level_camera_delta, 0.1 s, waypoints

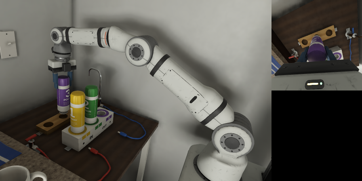R -297 364 808, -1 100 0, 67 0 74, 55. Base. Camera 562, 5 40 92, 99 -13 0

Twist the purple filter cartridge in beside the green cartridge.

R516475502500481500490
